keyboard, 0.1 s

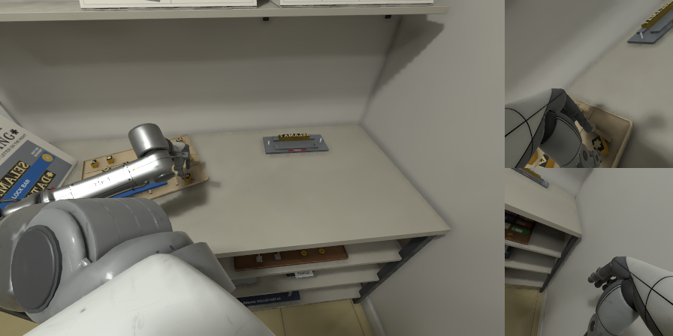R 533 463 -69, 0 100 0, 42 0 91, 104, tips 9 -10 133, 25 112 135, 6 113 135, -11 113 131. L -235 521 543, 0 100 1, -7 1 -100, 18, tips 15 -27 134, 16 -75 135, 7 -47 80, -11 -43 71. Base. Head 50 43. Camera 1375, 0 68 73, 100 0 0

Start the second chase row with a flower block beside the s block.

L> r1 x1
